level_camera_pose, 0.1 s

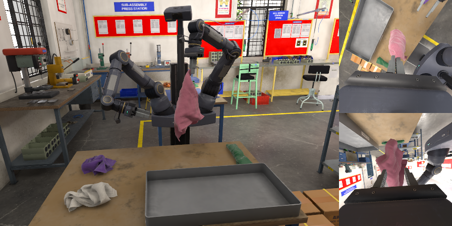R -133 389 1145, 94 34 6, -7 0 100, 49. L 113 160 1151, -11 98 -17, -50 9 86, 2. Base. Camera 665, -1 32 95, 100 3 0
R467597536594534506493500600049 L528540538489598483450509586002 B500500500

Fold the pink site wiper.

R469599538595531505494500600047 L528540536489598483437506577000
